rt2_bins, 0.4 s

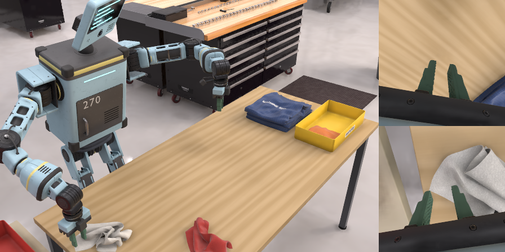R 497 -444 40, -1 0 -100, -14 99 0, 34. L 477 413 248, 0 0 -100, -42 91 0, 22. Base. Camera 1522 -909 1138, -59 62 -51, 73 68 -2

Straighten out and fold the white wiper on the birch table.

0 128 128 110 128 129 129 176 128 128 128 128 128 128 204 128 128 128
